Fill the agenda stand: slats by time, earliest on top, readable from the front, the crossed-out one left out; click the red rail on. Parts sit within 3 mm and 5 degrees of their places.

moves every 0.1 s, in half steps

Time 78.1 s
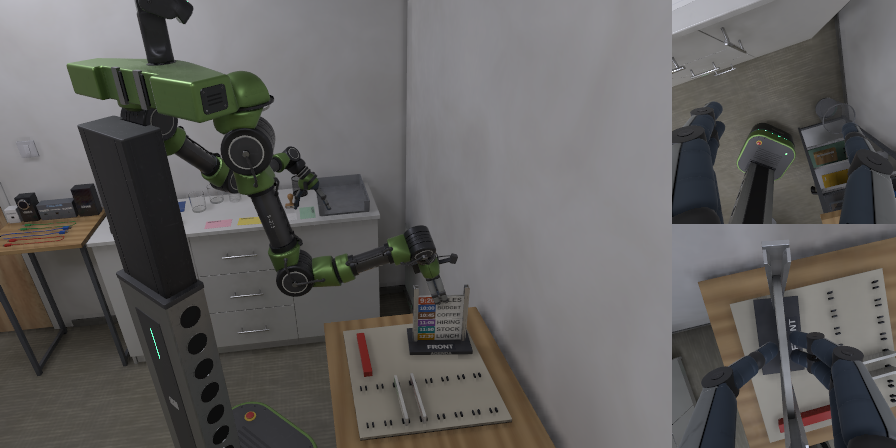C528 R563715537531594489494491401013t500485645i512515647m488514647e459676521 L460720712505600505595497470126t500575645i512426647m488426647e392654643

R498488500t500499500m500502500
R498468500t500499500i500501500
R493450489502504498500
R483440474508514497500
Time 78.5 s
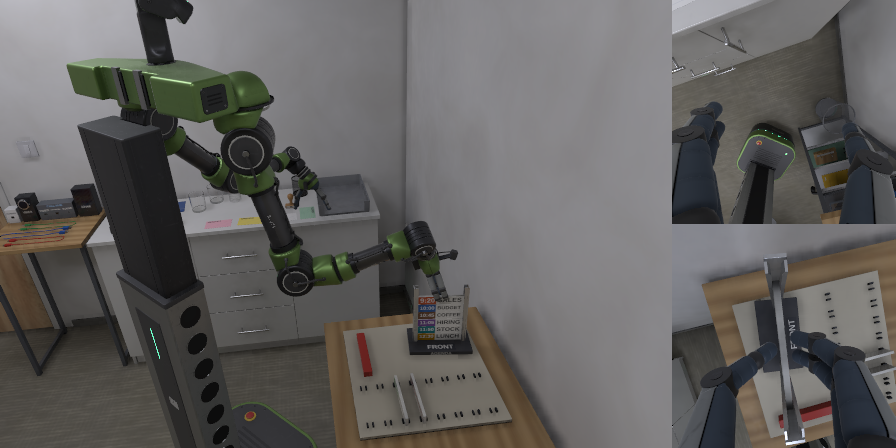C528 R563711537532594489493491401015t500484645i512516647m488516647e460676521 L460720712505600505595497470126t500575645i512426647m488426647e392654643

R468454446515528494500
R451484418521546490500t500499500
R439516397525558489500
R432538388527566489500
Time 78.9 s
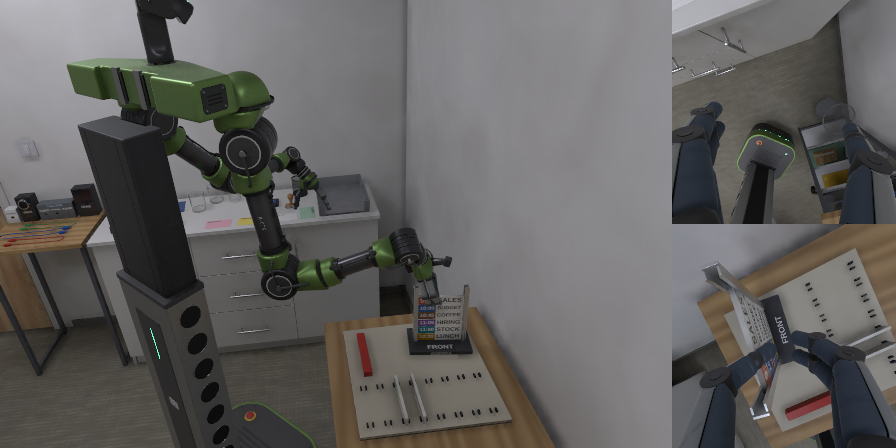C528 R557708527533594492473501404015t500483645i512516647m488516647e450678519 L460720712505600505595497470126t500575645i512426647m488426647e392654643

R430550386525570491500
R430558388521572494500
R432562390516574500500
R431566394512574503500
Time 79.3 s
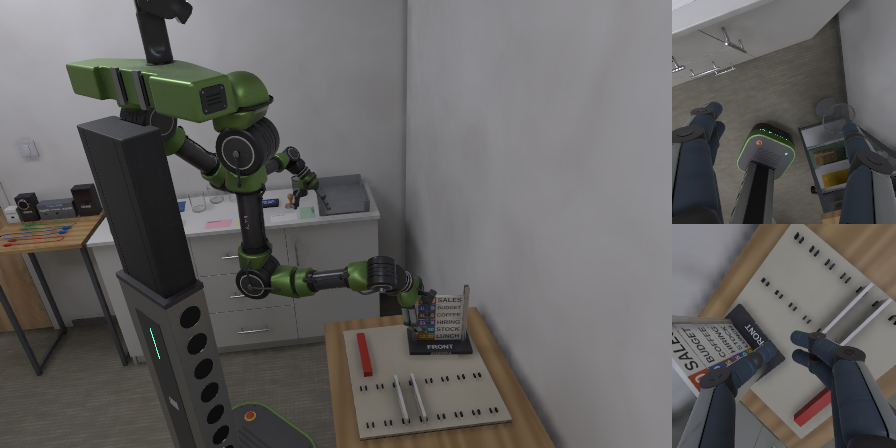C528 R545717507533594491436515425016t500483645i512516647m488516647e434678522 L460720712505600505595497470126t500575645i512426647m488426647e392654644

R433570396507574509500
R435574398502574514500
R438576403496574520500
R444578409489574525500
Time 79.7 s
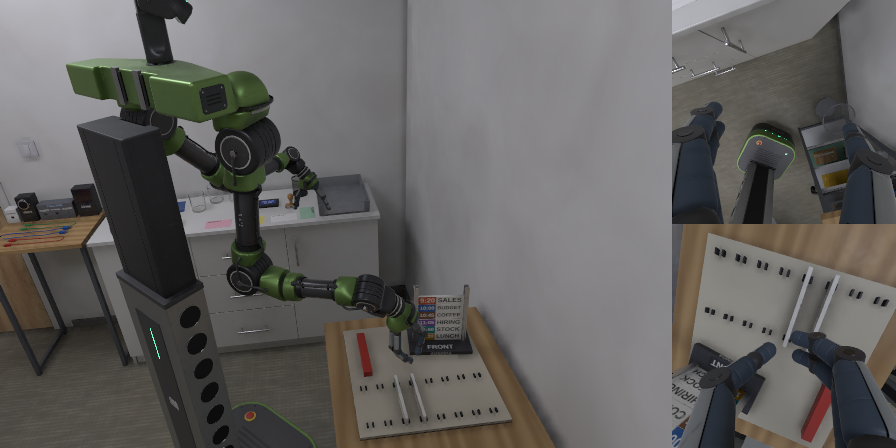C528 R535729491520596482410510457016t500483645i512516647m488516647e428677525 L460720712505600505595497470126t500575645i512426647m488426647e392654644

R450576422483568526500
R461574435479558526500
R471568453479544522500
R481560468484530514500
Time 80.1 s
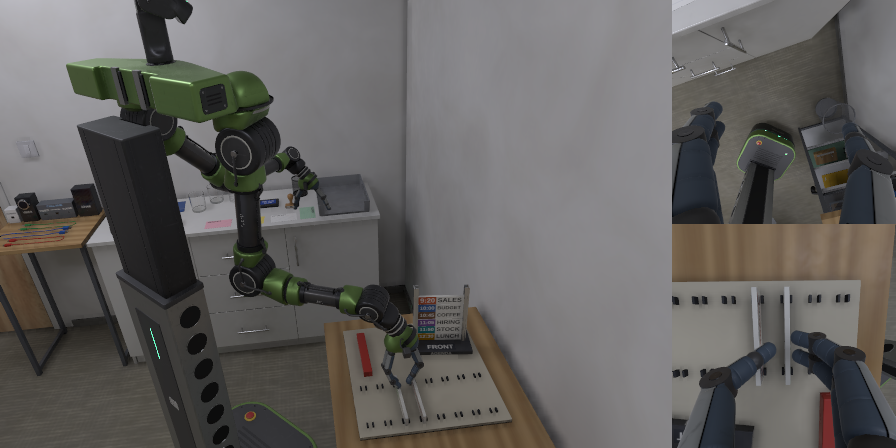C528 R528741481499595470401494486016t500483645i512516647m488516647e430677524 L460720712505600505595497470126t500575645i512426647m488426647e392654644

R490544481489516509500
R493526491
R496512496498502502500
hold
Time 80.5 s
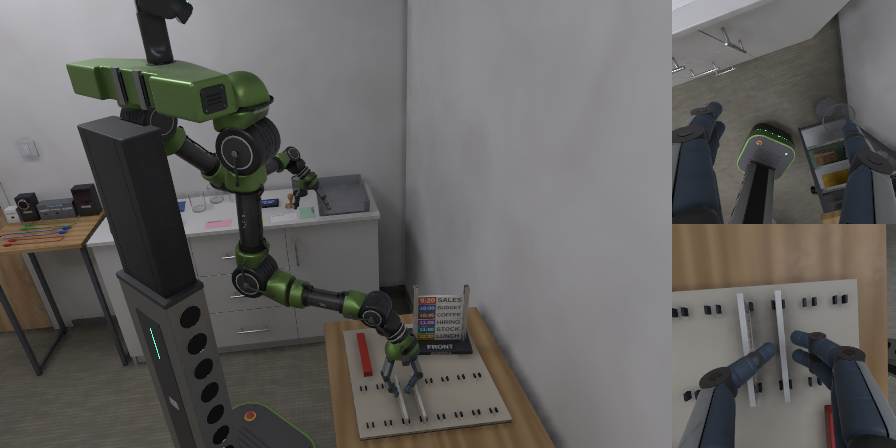C528 R527745479495594467401491491016t500483645i512516647m488516647e432677523 L460720712505600505595497470126t500575645i512426647m488426647e392654644

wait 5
R500500500
hold
hold
hold
R500500502
R500504504
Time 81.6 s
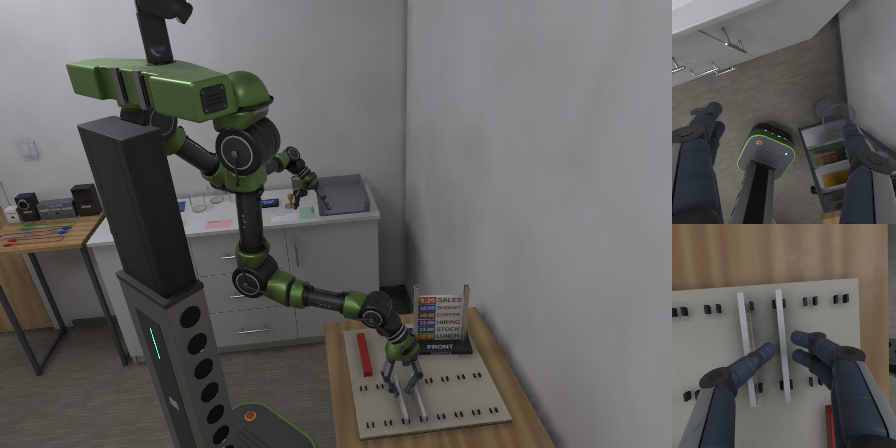C528 R527746479495594467401491491016t500483645i512516647m488516647e432677523 L460720712505600505595497470126t500575645i512426647m488426647e392654644

R499514506
R500526504
R500534502
R500534498
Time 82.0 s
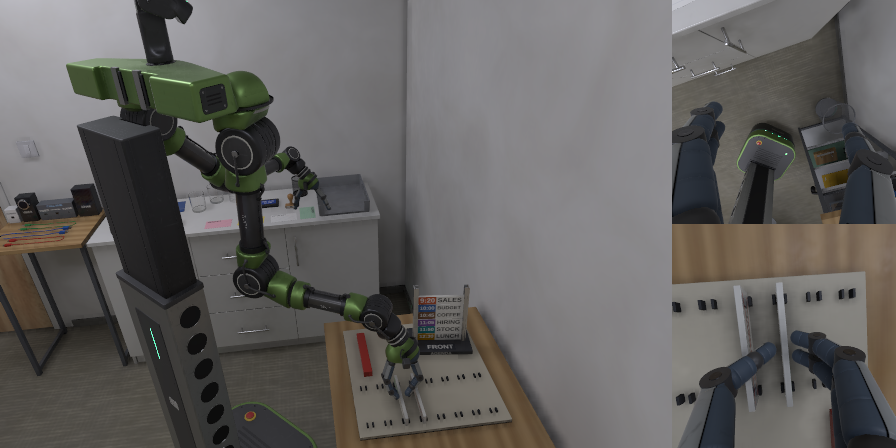C528 R528750480495594467401491491016t500483645i512516647m488516647e432677523 L460720712505600505595497470126t500575645i512426647m488426647e392654644

R498528498
R498522498
hold
hold
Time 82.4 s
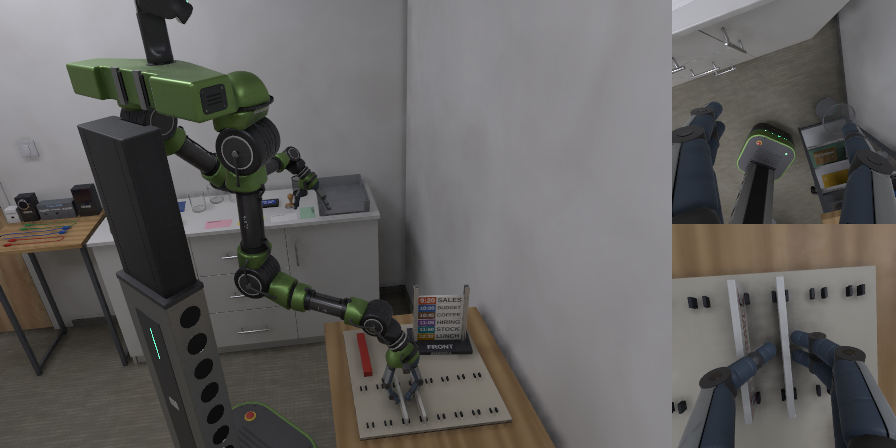C528 R528753480495594467401491491016t500483645i512516647m488516647e433678522 L460720712505600505595497470126t500575645i512426647m488426647e392654644

hold
hold
Rt500503500i500495500m500496500
Rt500504500m500495500
Ri500495500m500495500
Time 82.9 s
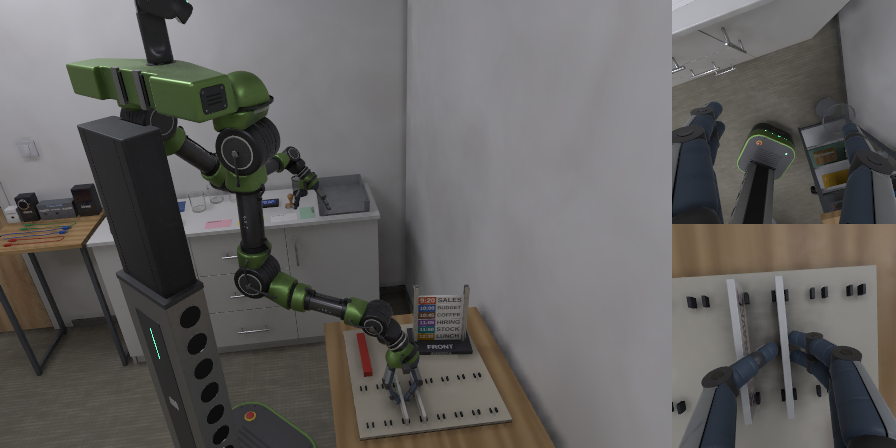C528 R528753480495594467401491491010t500485645i512512647m488513647e433678522 L460720712505600505595497470126t500575645i512426647m488426647e392654644

Rt500504501i500494500m500495500
Rt500504501i500494500m500495500
Rt500504500i500494500m500495500
Rt500503499i500497499m500498499
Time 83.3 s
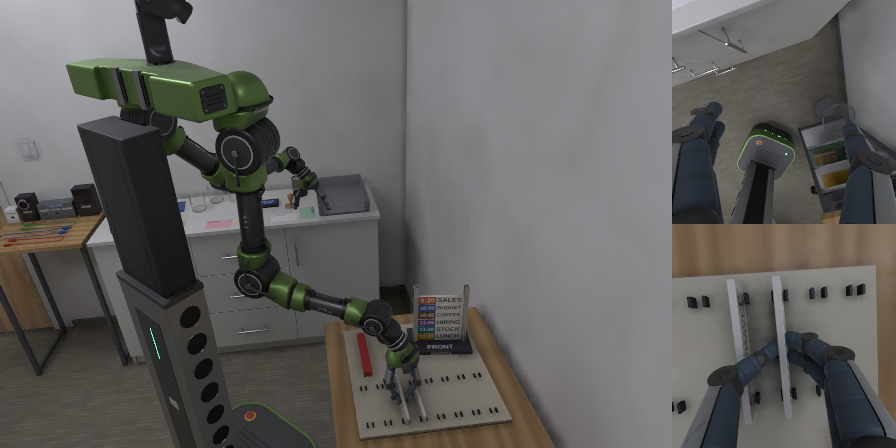C528 R528753480495594467401491491005t500487646i512509648m488510647e433678522 L460720712505600505595497470126t500575645i512426647m488426647e392654644

Rt500509495i500493496m500493497
Rt500515492i500488493m500489494
Rt500516491i500487493m500488494
R498496498t500515493i500486494
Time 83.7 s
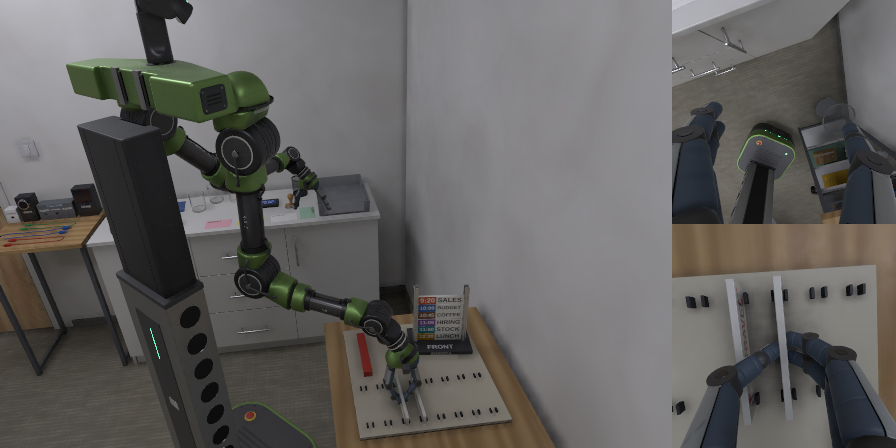C528 R528753480495594467401491491002t500489644i512509647m488509646e433678522 L460720712505600505595497470126t500575645i512426647m488426647e392654644

R498478498m500488495
R500456500
R505424509505492494500
R514400520509480489500
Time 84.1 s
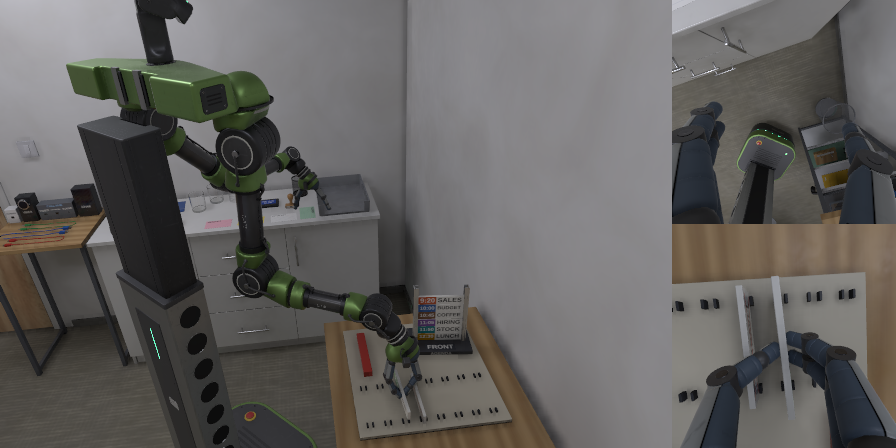C528 R528746481496595468401493489002t500489645i512509647m488509646e432677523 L460720712505600505595497470126t500575645i512426647m488426647e392654644

R526386535516462482500
R536384552519448476500
R547388566519436474500
R554390576515430473500
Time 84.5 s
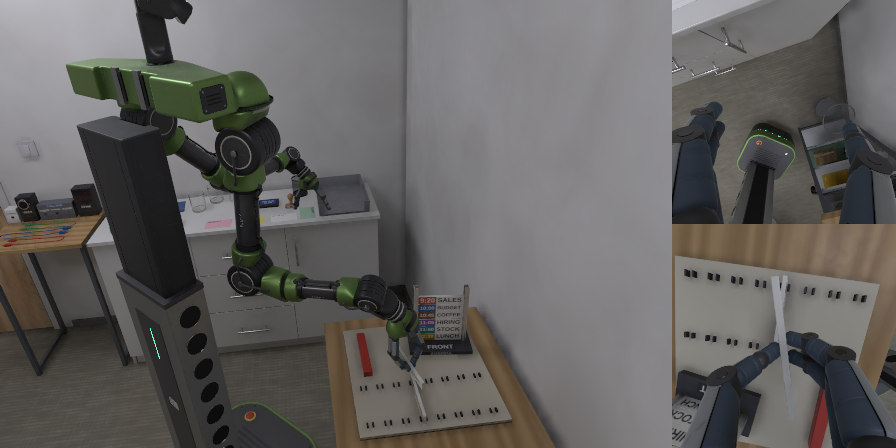C528 R534729489515596478407506463002t500489645i512509647m488509646e429677525 L459720712505600505595497470126t500575645i512426647m488426647e392654644

R559396583509428477500
R562400589502428482500
R564404594497428488500
R566406596491428491500
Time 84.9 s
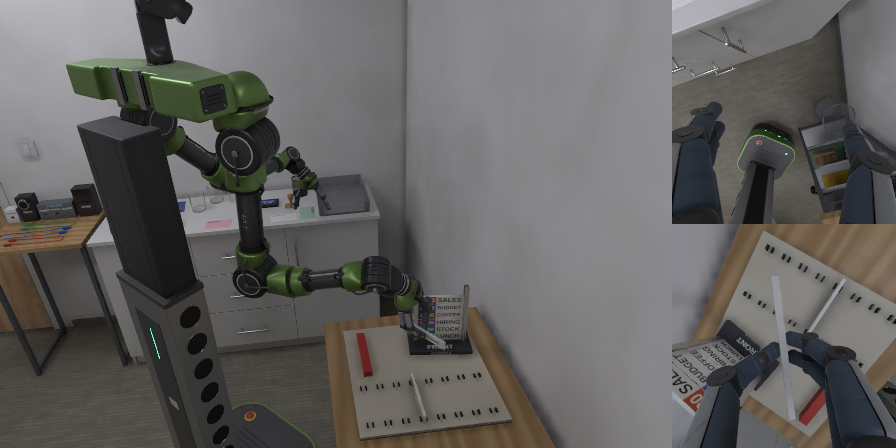C528 R545713503531594488429514431002t500489645i512509647m488509646e432677523 L460720712505600505595497470126t500575645i512426647m488426647e392654644

R567410600487428494500
R567414602482428498500
R565422606480430502500
R561434607477432504500
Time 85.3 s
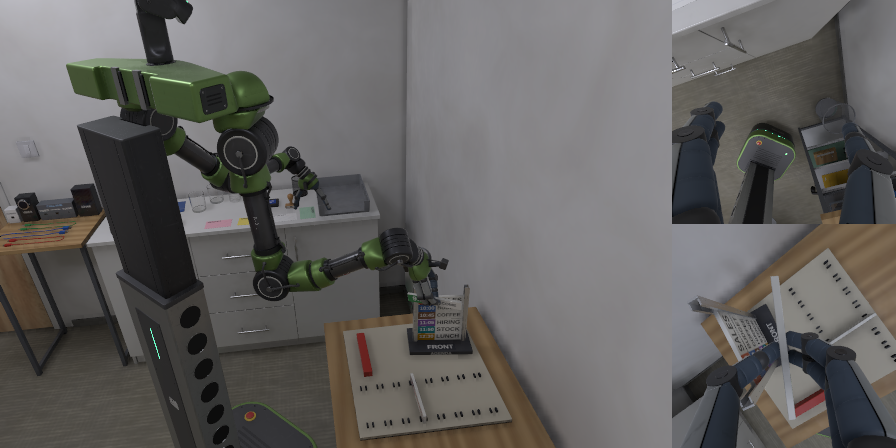C528 R556700520536593492461507408002t500489645i512509647m488509646e446678519 L460720712505600505595497470126t500575645i512426647m488426647e392654644

R553452602475438503500
R542468593478446502500
R528488574482458502500
R518500554486470500500
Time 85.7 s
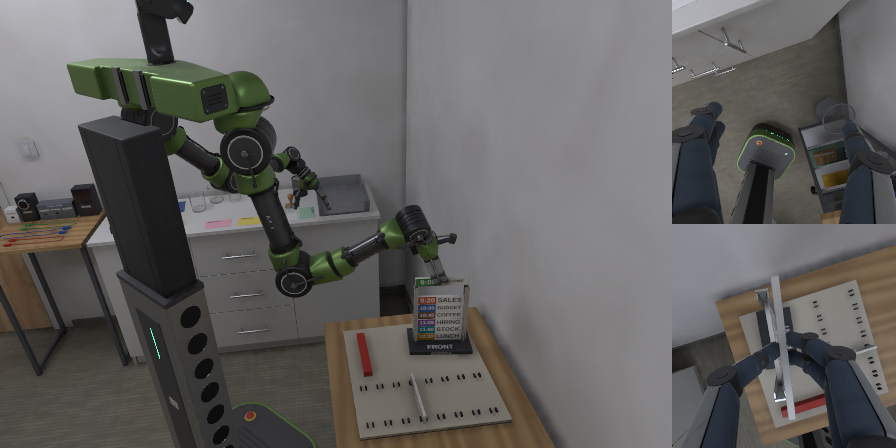C528 R563695534537592491489494401002t500489645i512509647m488509646e459676520 L460720712505600505595497470126t500575645i512426647m488426647e392654643

R508506533
R504506519496490500500
hold
hold
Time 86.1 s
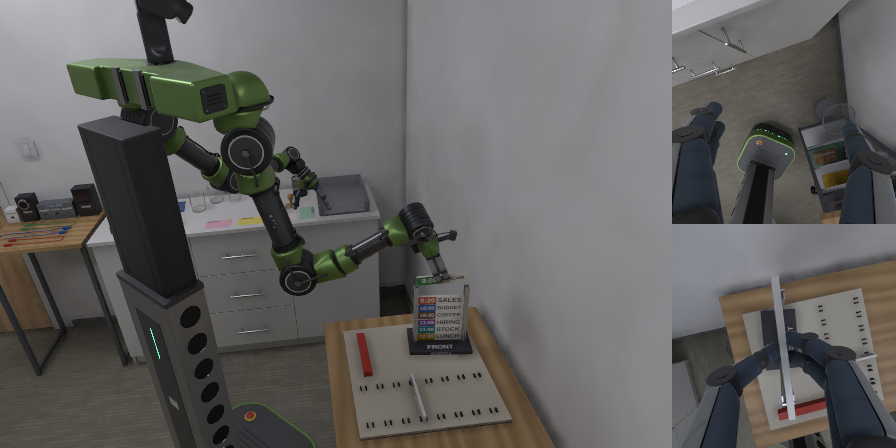C528 R564697537538592490495491400002t500489645i512509647m488509646e462676521 L460720712505600505595497470126t500575645i512426647m488426647e392654643

R498498500
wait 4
R496498498
hold
Rt500513494i500486493m500487494
hold
hold
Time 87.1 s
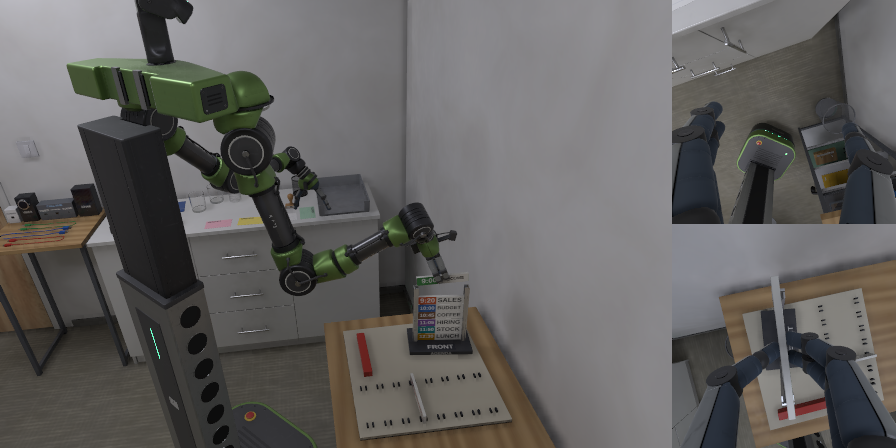C528 R564696537538592490495492400002t500489645i512509647m488509646e462676521 L460720712505600505595497470126t500575645i512426647m488426647e392654643

R496500498500504500500
R496502498500506500500
R496506498500506500500
R496510498
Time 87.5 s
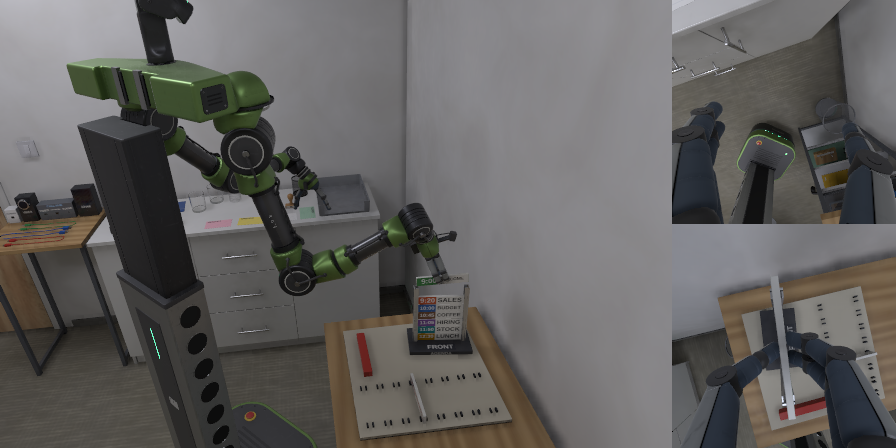C528 R563697537537592489493492401002t500489645i512508646m488509646e461676521 L460720712505600505595497470126t500575645i512426647m488426647e392654643

R496516500
R496520500
R494524499
R492526499
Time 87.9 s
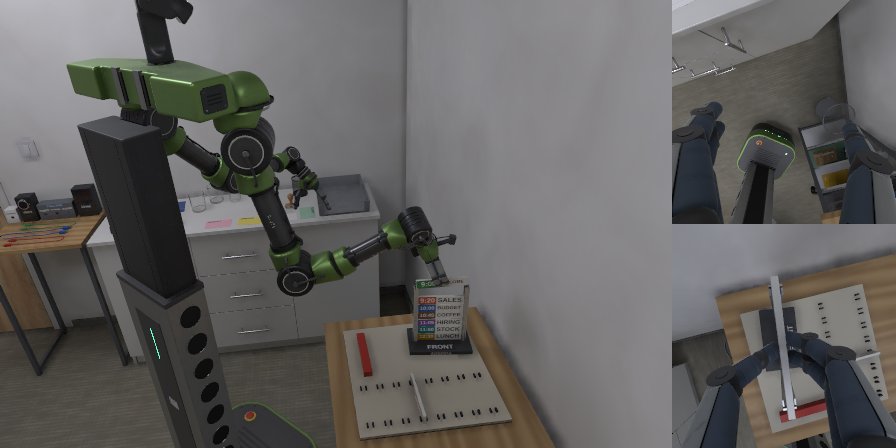C528 R563700537537592489492492401002t500489645i512508646m488509646e460676521 L460720712505600505595497470126t500575645i512426647m488426647e392654643

R494526499500500504500
R498526500501500506500
R500528498501500510500
R500530498
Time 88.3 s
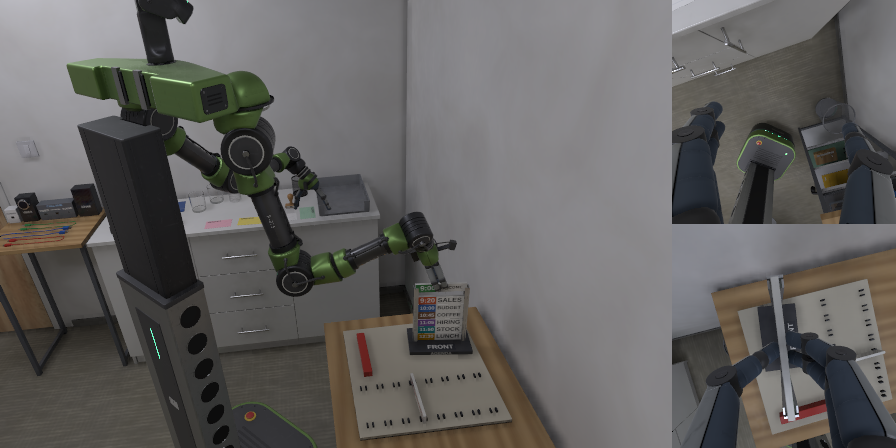C528 R563705537535593489492492401002t500489645i512508646m488509646e460676521 L460720712505600505595497470126t500575645i512426647m488426647e392654643

R500524498499500506500
R498516500
R498506500
hold
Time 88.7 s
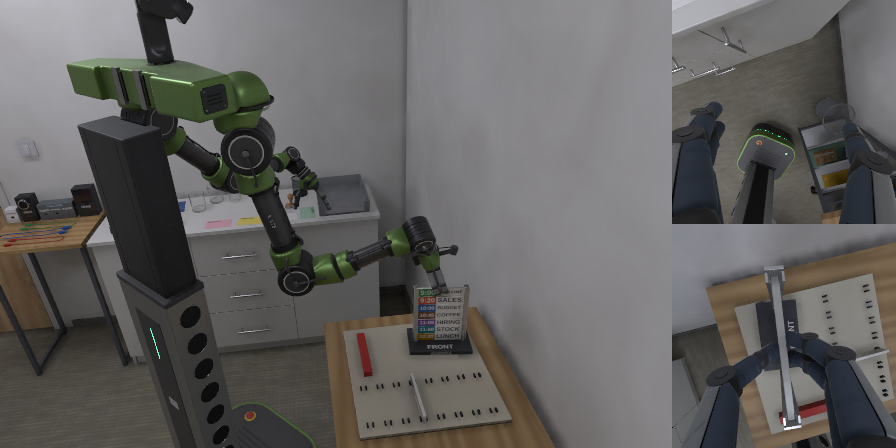C528 R563708537532594489493491401002t500489645i512508646m488509646e460676521 L460720712505600505595497470126t500575645i512426647m488426647e392654643

hold
hold
Rt500508497i500491497m500492497
Rt500501500i500498500m500499500
Rt500499500i500501500m500501500
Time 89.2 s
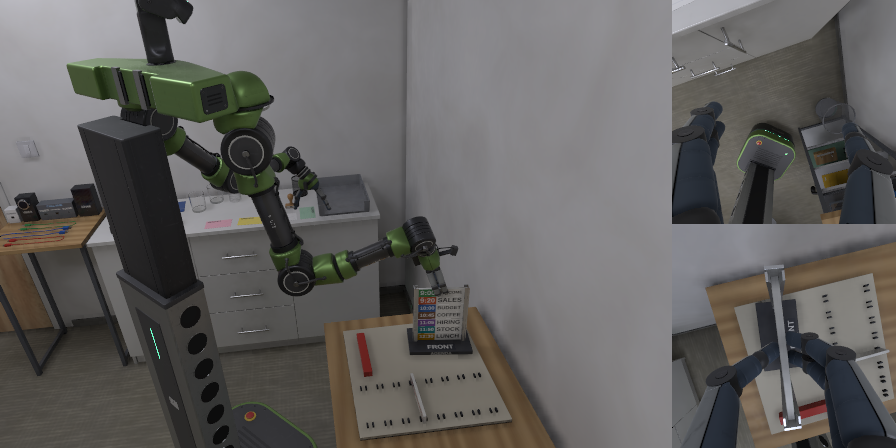C528 R563708537532594489493491401003t500488645i512509647m488509647e460676521 L460720712505600505595497470126t500575645i512426647m488426647e392654643

Rt500498500i500502500m500502500
Rt500497499i500504499m500504499
Rt500494500i500508500m500507500
Rt500485500i500515499m500515500
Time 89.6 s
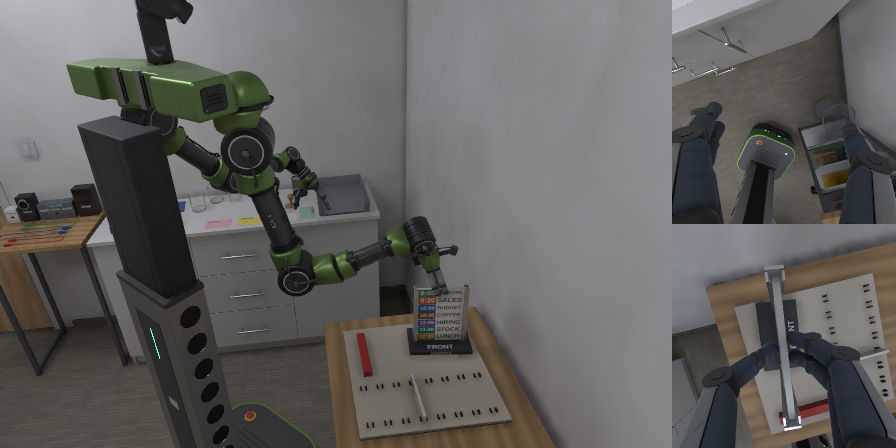C528 R563708537532594489493491401010t500485645i512513647m488513646e460676521 L460720712505600505595497470126t500575645i512426647m488426647e392654643

Rt500488501
Ri500510500
hold
hold
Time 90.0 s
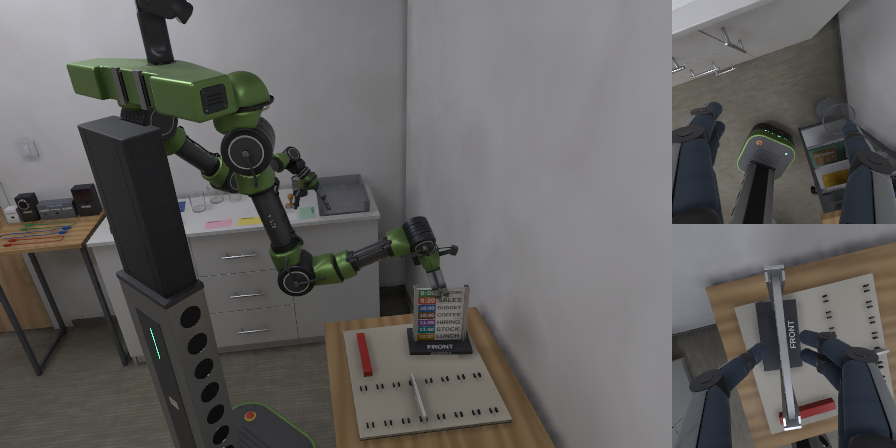C528 R563708537532594489493491401035t500473646i512526647m488526647e460676521 L460720712505600505595497470126t500575645i512426647m488426647e392654643

hold
R498496498 L498496498
R498484498e502484500 L498484498e502482502
R498466498e502466500 L498466498e502464502
R498446500e504450500 L498446500e502448502
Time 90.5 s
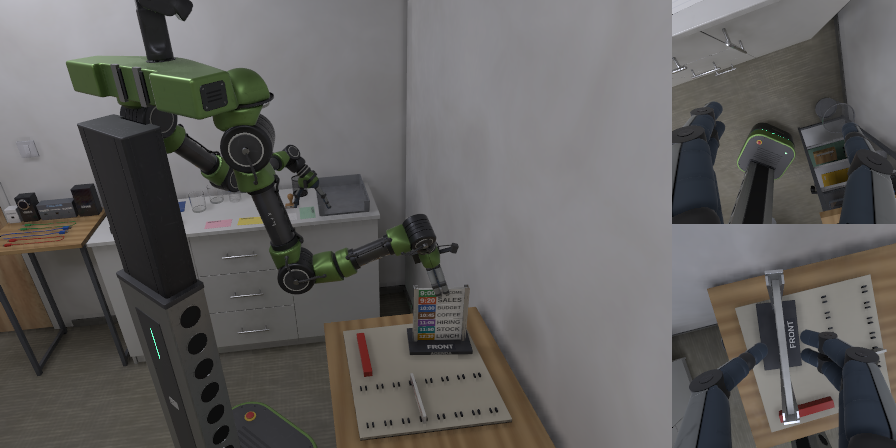C528 R563705537532594489493491401036t500473646i512526647m488526647e460674521 L460717712505600505595497470126t500575645i512426647m488426647e392652643

R498436500e504444500 L496436498e502442502
R498436500e504442500 L496436498e502440502
R498448500e502444500 L496448498e504440504
R498468500 Le504456504
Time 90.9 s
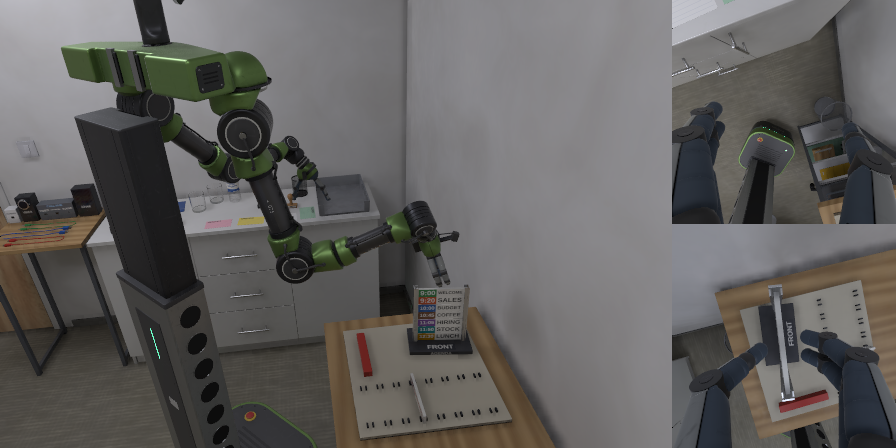C528 R563696537532594489493491401036t500473646i512526647m488526647e461666521 L460708712505600505595497470126t500575645i512426647m488426647e392644643

hold
hold
L498496500
L498496500
hold
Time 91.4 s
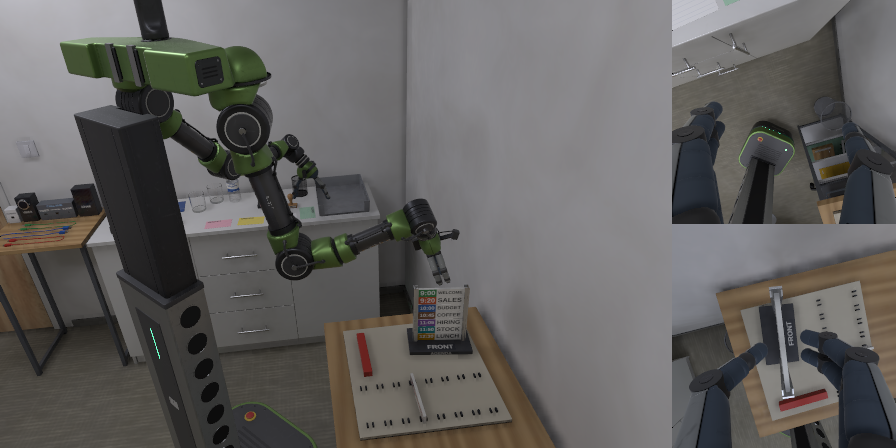C528 R563695537532594489493491401036t500473646i512526647m488526647e460663521 L460707712505600505595497470126t500575645i512426647m488426647e392641643

hold
R480490496500492500500
R458484493498482500500
R425486490496464500500
